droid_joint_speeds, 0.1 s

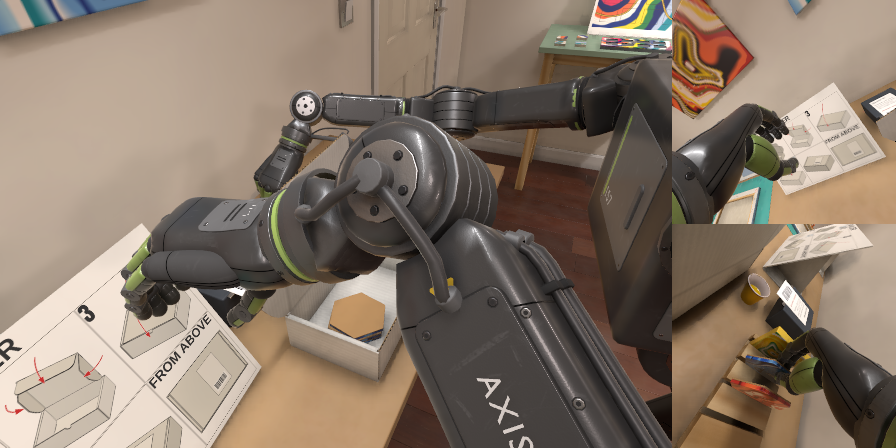R joints 70 19 -52 43 85 -71 -73, 660 -146 88, 20 -3 -98, 16 99 0, 2, tips 14 37 124, 23 54 125, 6 53 125, -10 41 57, -22 41 52. L joints 81 79 -49 126 65 -74 45, 471 327 353, 38 0 -93, -93 1 -38, 40, tips 15 -19 124, 21 -74 125, 4 -75 126, -12 -75 122, -28 -77 109. Torso joints 453. Base. Camera 273 529 614, 29 -75 -60, -94 -33 -5

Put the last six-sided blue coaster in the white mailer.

[0.18, 0.07, 0.04, 0.19, -0.02, -0.21, 0.23, 1.00, 0.000, 0.000, 0.000, 0.000, 0.000, 0.000, 0.002, -0.019, -0.016, -0.010, 0.018, -0.004, 0.000, 0.000, 0.000, 0.00, 0.01, 0.00, 0.01, 0.00, 0.00, 0.00, 0.58, 0.000, 0.000, 0.000, 0.000, 0.000, 0.000, 0.000, 0.000, 0.000, 0.000, 0.000, 0.000, 0.000, 0.000, 0.000, 0.000, 0.000, 0.000, 0.00]
